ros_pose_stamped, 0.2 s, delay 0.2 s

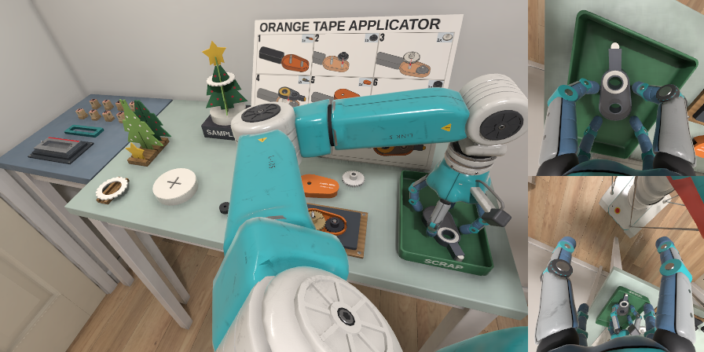R 287 43 152, 0 0 -100, 0 100 0, 126, tips 0 -73 123, 72 0 123, 0 72 123, -72 0 123. L 430 224 27, 0 0 -100, -99 15 0, 62, tips 0 38 123, 38 0 123, 0 -37 123, -38 0 123. Camera 17 249 465, 55 49 -68, 57 -81 -12
right_pose: {position: {x: 0.2866, y: 0.0432, z: 0.1516}, orientation: {x: 0.000, y: -1.000, z: 0.000, w: 0.001}}
right_gripper: {position: 0.1261}
right_thumb: {thumb_x: 0.0000, thumb_y: -0.0725, thumb_z: 0.1232}
right_index: {index_x: 0.0724, index_y: 0.0000, index_z: 0.1233}
right_middle: {middle_x: 0.0000, middle_y: 0.0724, middle_z: 0.1233}
right_ring: {ring_x: -0.0724, ring_y: 0.0000, ring_z: 0.1233}
left_pose: {position: {x: 0.4305, y: 0.2245, z: 0.0271}, orientation: {x: -0.653, y: 0.757, z: 0.000, w: 0.001}}
left_gripper: {position: 0.0616}
left_thumb: {thumb_x: 0.0000, thumb_y: 0.0376, thumb_z: 0.1229}
left_index: {index_x: 0.0378, index_y: 0.0000, index_z: 0.1229}
left_middle: {middle_x: 0.0000, middle_y: -0.0374, middle_z: 0.1227}
left_ring: {ring_x: -0.0376, ring_y: 0.0000, ring_z: 0.1228}

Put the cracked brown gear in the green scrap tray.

right_pose: {position: {x: 0.2864, y: 0.0431, z: 0.1517}, orientation: {x: 0.000, y: -1.000, z: 0.000, w: 0.001}}
left_pose: {position: {x: 0.4181, y: 0.2466, z: 0.0622}, orientation: {x: -0.705, y: 0.709, z: 0.000, w: 0.001}}
left_gripper: {position: 0.0398}
left_thumb: {thumb_x: 0.0000, thumb_y: 0.0256, thumb_z: 0.1229}
left_index: {index_x: 0.0258, index_y: 0.0000, index_z: 0.1229}
left_middle: {middle_x: 0.0000, middle_y: -0.0262, middle_z: 0.1227}
left_ring: {ring_x: -0.0266, ring_y: 0.0000, ring_z: 0.1228}
